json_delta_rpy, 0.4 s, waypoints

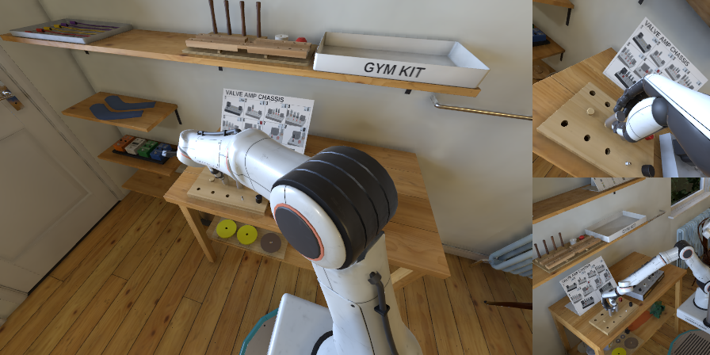R 497 530 97, 7 1 -100, 99 14 7, 19, tips 22 47 176, 34 87 178, 9 87 177, -14 57 88, -30 57 79. Base. Head 19 47. Camera 16 185 679, 64 22 -73, 32 -95 0

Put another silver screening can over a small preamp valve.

{"arm": {"position": {"x": 1.4, "y": -24.0, "z": 58.3}, "rotation": {"roll": 1.2, "pitch": -1.9, "yaw": 0.5}, "grip": 0.03, "thumb": {"thumb_x": 3.6, "thumb_y": 33.2, "thumb_z": -13.1}, "index": {"index_x": -2.9, "index_y": -17.9, "index_z": -6.1}, "middle": {"middle_x": -0.9, "middle_y": -16.8, "middle_z": -6.9}, "ring": {"ring_x": -1.1, "ring_y": 1.2, "ring_z": -6.3}, "little": {"little_x": -0.1, "little_y": 1.6, "little_z": -4.8}}, "base": {"forward": 0.1, "left": 0.0, "turn_left": 0.0}, "head": {"pan": -0.1, "tilt": 0.0}}
